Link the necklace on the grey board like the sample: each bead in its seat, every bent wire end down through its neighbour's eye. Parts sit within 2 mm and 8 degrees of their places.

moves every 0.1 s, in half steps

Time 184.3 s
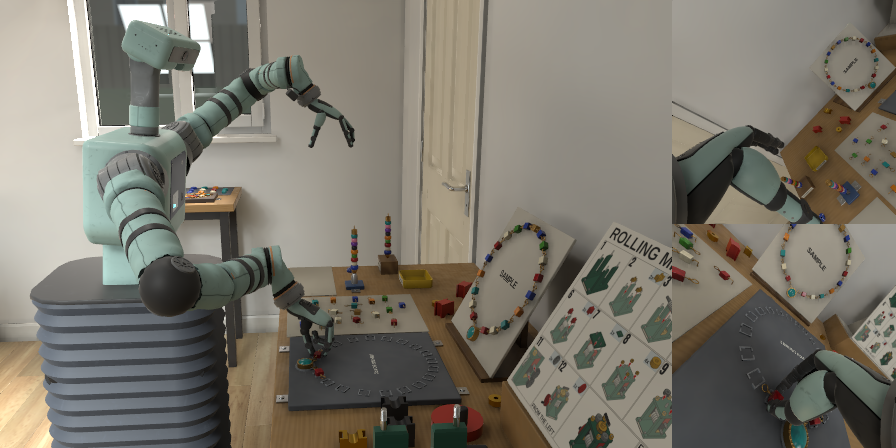C514 R492632530500600499597500474003t513528605i513551605m506536558e438574469 L499539633500600500400500492081t513510603i518411604m503410605e442504698

Rt501500500i500501500
Rt500499500m500500499
Rt500498500i500502500
Rt500498500i500503500
Rt500497500i500504500
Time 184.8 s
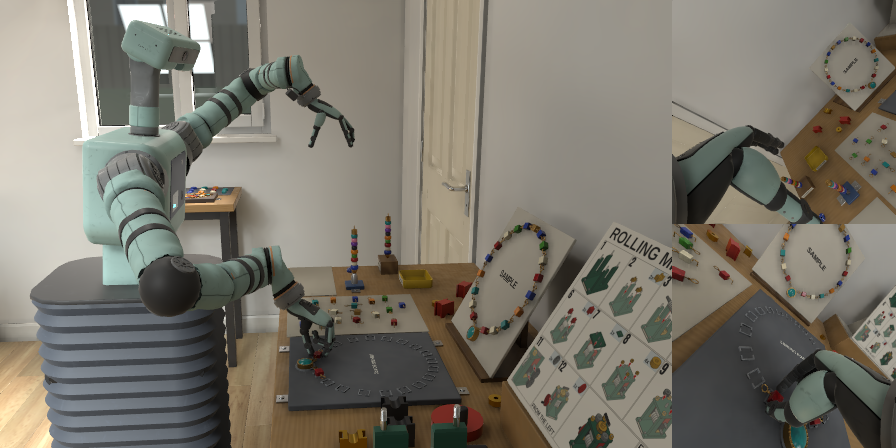C514 R492632530500600500597500474007t513526605i513554605m506537558e438574469 L499539633500600500400500492081t513510603i518411604m503410605e442504698

Ri500502500
Rt500497500m500500502
Ri500501500
Rm500501503
Rm500500502
hold
Rm500500502
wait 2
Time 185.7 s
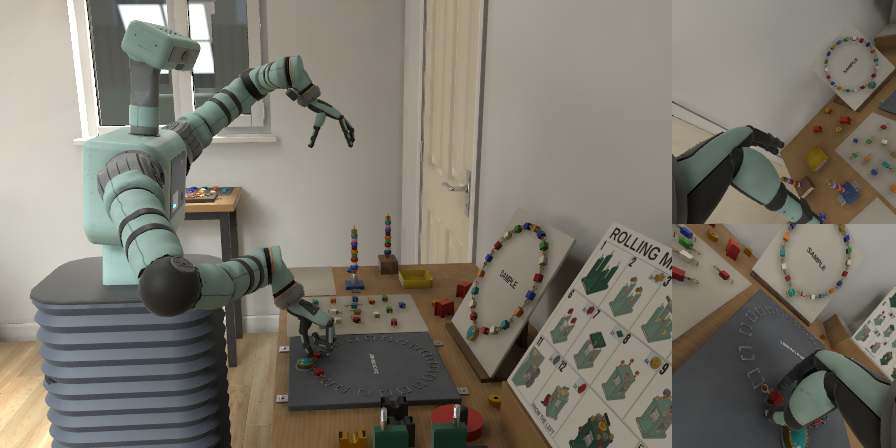C514 R492632530500600500597500474012t513522605i513557605m506537562e438574469 L499539633500600500400500492081t513510603i518411604m503410605e442504698

R498482500t500499500i500501500
R497470504
R498470520500498500500
R500474541500496500500t500499500
R500484566500496500500
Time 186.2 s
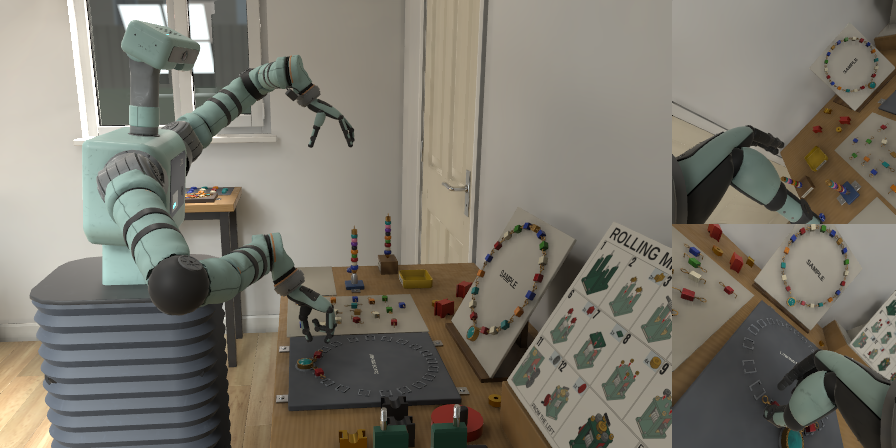C514 R492626536500600500597500476013t512521605i513558605m506537562e441574471 L499539633500600500400500492081t513510603i518411604m503410605e442504698

R500494586500494500500
R499498600500492500500
R498498608500490500500e554548585
R499504604500492498500e545540585
R499512592502492498500e534534579
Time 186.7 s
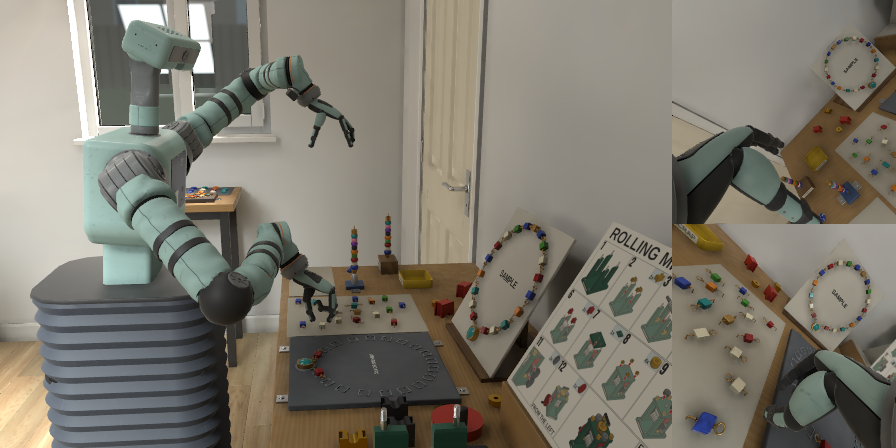C514 R493627563500600499599500483014t512521605i513558605m506537562e454588492 L499539633500600500400500492081t513510603i518411604m503410605e442503698

R498518569502494500500e520526559
R497520544500496500500e510518539
R497512522
hold
hold
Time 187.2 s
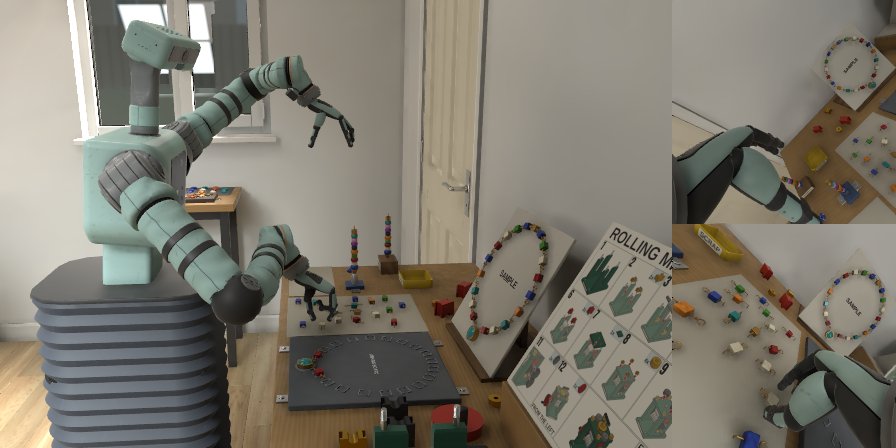C514 R493631572500600499599500485014t512521605i513558605m506537562e457592502 L499539633500600500400500492081t513510603i518411604m503410605e442503698

hold
hold
hold
R498496498
hold
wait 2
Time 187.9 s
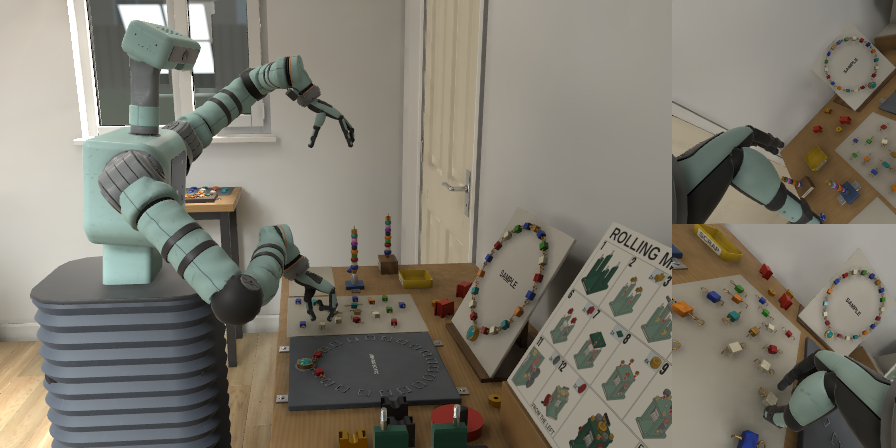C514 R493631571500600500599500485014t512521605i513558605m506537562e457592501 L499539633500600500400500492081t513510603i518411604m503410605e442503698

R500506498
R502514498
R500514500
R498508500
R498502500
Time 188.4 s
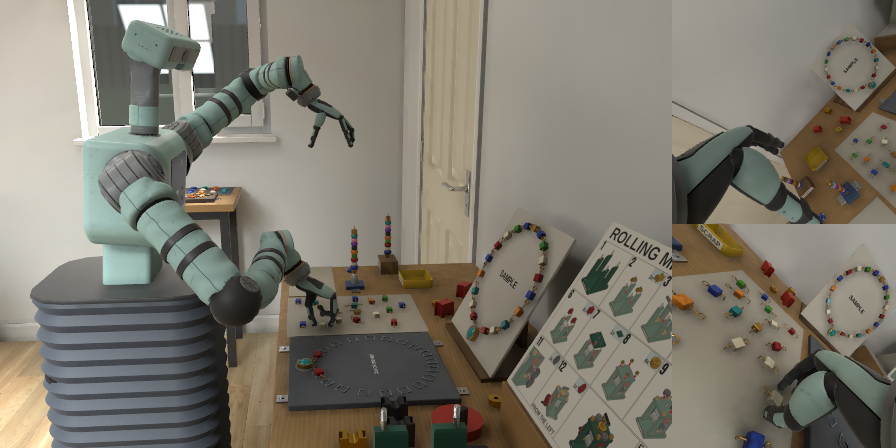C514 R493634571500600500599500485014t512521605i513558605m506537562e457593501 L499539633500600500400500492081t513510603i518411604m503410605e442503698

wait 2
Rt500503500i499498500
Rt500506500i499496500
Ri500495500
Rt500502500
Rt501507498i501492498m500500499
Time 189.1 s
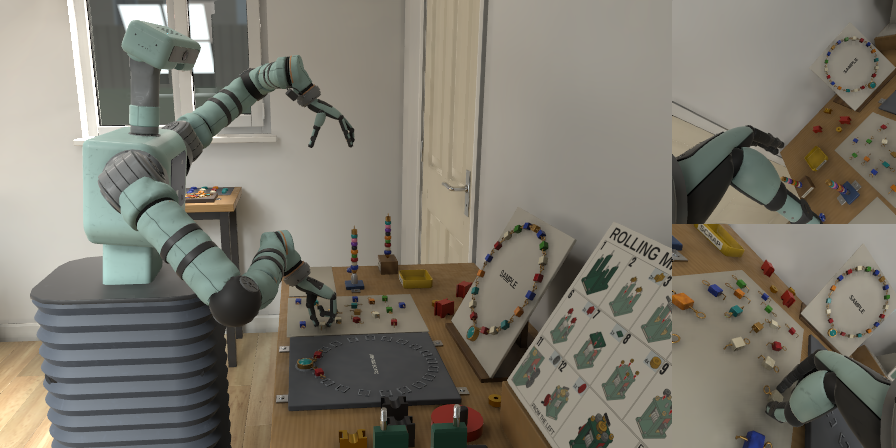C514 R493634571500600500599500485006t513526605i513553605m506537562e456593501 L499539633500600500400500492081t513510603i518411604m503410605e442503698

Rt500501500i500498500m499500500
R498494500t501505499i501496499
R498482500t501510497i502491497m500500497
R498466498502500500500t501513496i502488496
R499458484504506503500t501510497i501490497
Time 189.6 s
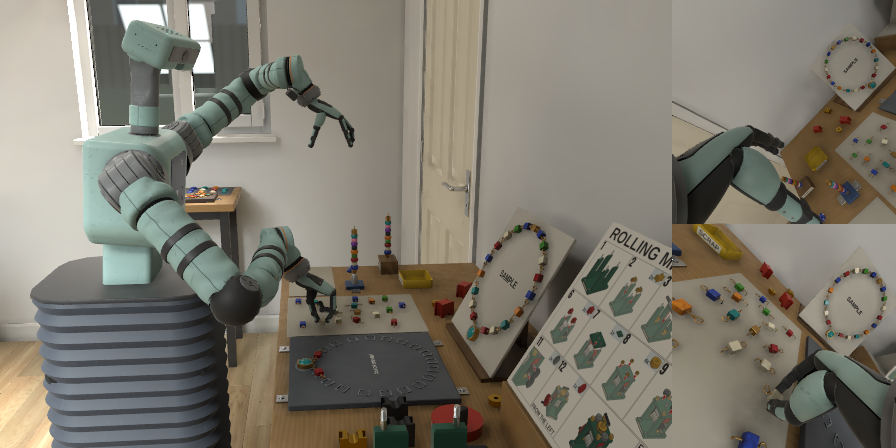C514 R493631571500600500599500485002t513529604i514551605m505537560e457592501 L499539633500600500400500492081t513510603i518411604m503410605e442503698

R502460464505512505500m500500497
R502474441509520508500t501508497i501492497
R504490421512528509500t500507498i501493498m500500497e474474437
R505496409514532509500t500505498i501495498
R504498405516532512500m500500498
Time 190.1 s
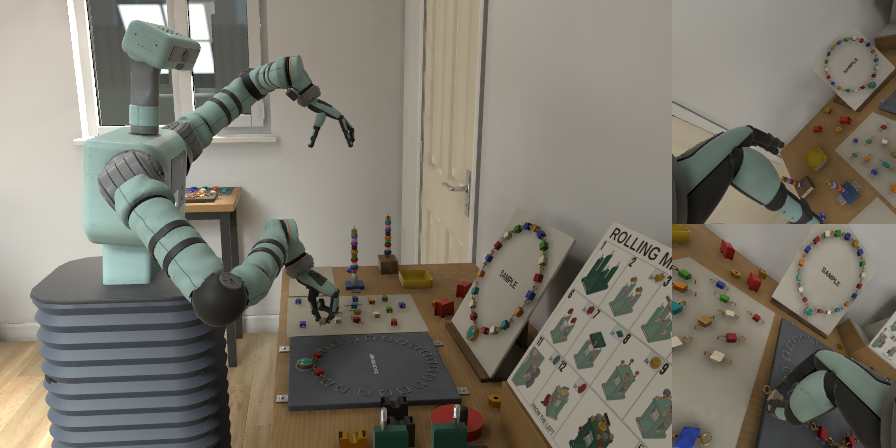C514 R494625554494599511593510465003t513528604i513551605m505537556e451586486 L499539633500600500400500492081t513510603i518411604m503410605e442503698

R504502413516528510500t501505499m500500498
R503504427513524507500t501507498i501493498
R502508451507518504500t501511497i501490497
R501510476504510501500t501512496i501489496m500501499
R500512492500504500500t501511497i502490497m500501499
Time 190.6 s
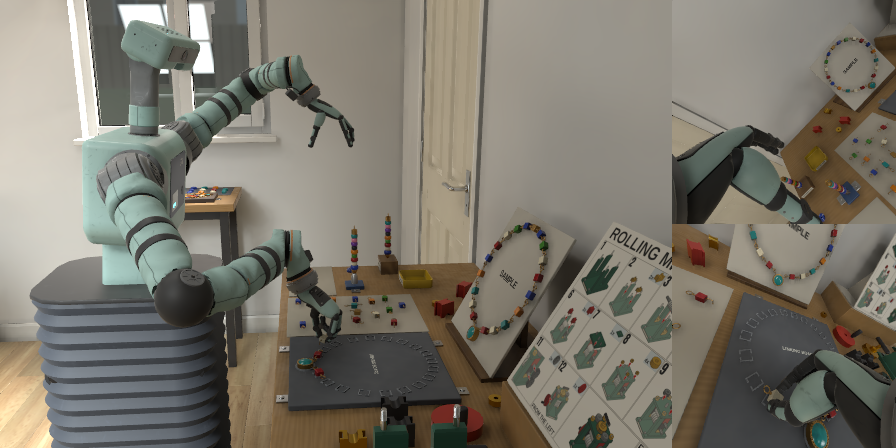C514 R495628538491597523584520450003t513529604i513550605m506537554e441581475 L499539633500600500400500492081t513510603i518411604m503410605e442503698

R498510498t501509497i501491497
R498504500m500500499
R498500502t501508498i501492498
Rt501507498i501493498
Rt501506498
